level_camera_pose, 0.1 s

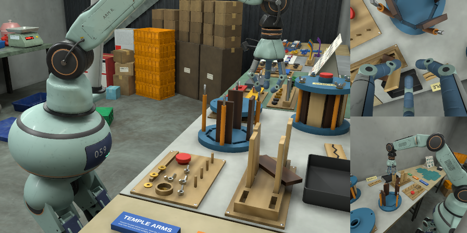R 283 282 1073, 0 100 1, 97 0 24, 33, tips 0 -25 146, 21 12 146, -21 12 146. Base. Camera 516, 0 33 94, 100 0 0
R571571518500600501597500524033t500500500i500500500m500500500 B500500500

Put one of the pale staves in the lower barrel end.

R575571504500600501600500497032
